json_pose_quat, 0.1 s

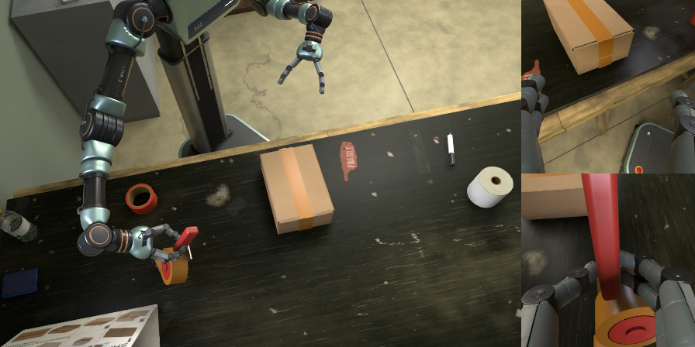R 518 -580 205, 46 62 -64, 80 -60 1, 16, tips 0 -16 145, 12 16 146, -12 17 147. L 410 98 198, 32 -76 -57, -92 -40 1, 126, tips 0 75 146, 12 -74 147, -12 -74 147. Base. Camera 986 -661 1318, -35 32 -88, 74 67 -5
{"right": {"position": [0.518, -0.580, 0.205], "rotation": [0.189, -0.807, -0.407, -0.383], "gripper": 0.016, "thumb": [0.000, -0.016, 0.145], "index": [0.012, 0.016, 0.146], "middle": [-0.012, 0.017, 0.147]}, "left": {"position": [0.410, 0.098, 0.198], "rotation": [0.258, 0.742, -0.483, 0.386], "gripper": 0.126, "thumb": [0.000, 0.075, 0.146], "index": [0.012, -0.074, 0.147], "middle": [-0.012, -0.074, 0.147]}, "base": [0.000, 0.000, 0.000]}

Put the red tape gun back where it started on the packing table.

{"right": {"position": [0.528, -0.568, 0.175], "rotation": [0.164, -0.827, -0.419, -0.337], "gripper": 0.001, "thumb": [0.000, 0.010, 0.132], "index": [0.012, -0.006, 0.137], "middle": [-0.012, -0.009, 0.134]}, "left": {"position": [0.411, 0.099, 0.198], "rotation": [0.259, 0.742, -0.482, 0.387], "index": [0.012, -0.073, 0.147]}}
